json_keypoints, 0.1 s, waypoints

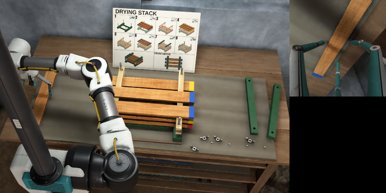R 533 285 52, 0 0 -100, 0 100 0, 102, tips 0 -58 199, 50 29 200, -50 29 200. Base. Camera -348 -327 1302, 59 7 -81, 10 -99 -1
{"arm": {"points": [532.6, 285.2, 171.9, 533.2, 224.4, 51.8, 532.7, 346.4, 52.0], "thumb": [0.0, -57.5, 199.3], "index": [49.7, 28.7, 199.6], "middle": [-49.6, 28.7, 199.6]}, "base": [0.0, 0.0, 0.000]}

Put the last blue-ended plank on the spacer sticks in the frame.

{"arm": {"points": [532.7, 285.5, 156.9, 533.0, 224.7, 36.8, 532.7, 346.6, 37.0], "thumb": [0.0, -58.0, 199.3], "index": [49.7, 28.6, 199.7], "middle": [-49.5, 28.6, 199.7]}, "base": [-0.1, -0.4, 0.000]}
